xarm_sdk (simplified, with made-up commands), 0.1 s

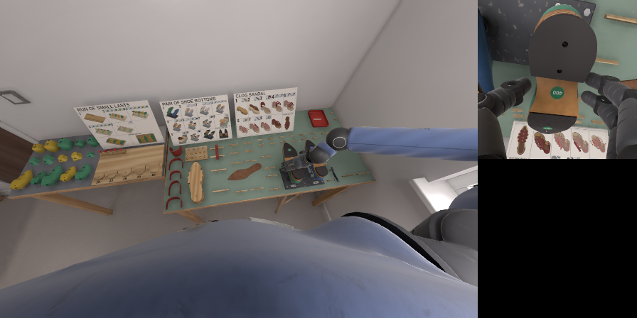R 534 -327 120, 29 7 -95, -23 97 0, 77, tips 0 -50 176, 15 49 178, -15 49 178. Base. Camera 121 -10 943, 49 0 -87, -1 -100 -1
arm.set_servo_cartesian([534.3, -327.4, 120.0, 180.0, 17.5, -166.8])
arm.set_gripper_position(427)
arm.move_thumb(0.0, -50.4, 176.2)
arm.move_index(15.2, 48.7, 177.9)
arm.move_middle(-15.2, 48.5, 178.0)
base.move(0.0, 0.0, 0.0)

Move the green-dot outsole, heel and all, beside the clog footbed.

arm.set_servo_cartesian([534.2, -327.3, 121.3, 180.2, 17.8, -166.2])
arm.set_gripper_position(329)
arm.move_thumb(0.0, -39.9, 176.2)
arm.move_index(15.2, 38.7, 177.9)
arm.move_middle(-15.2, 38.5, 178.0)
